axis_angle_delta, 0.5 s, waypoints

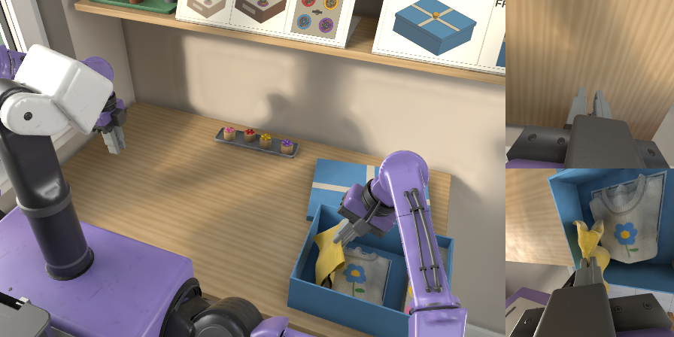R 386 -351 158, 0 38 -92, 1 -92 -38, 2. L 512 284 112, 0 -9 -100, -100 -1 0, 16. Base. Camera -247 -410 841, 71 28 -64, 38 -93 1

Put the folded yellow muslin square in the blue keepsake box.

right position: 0.1 -8.2 -6.2; rotation: 1.00 0.04 0.01 7.3; gripper: 0.4
left position: 0.0 0.0 0.0
base: 0.0 0.0 0.0
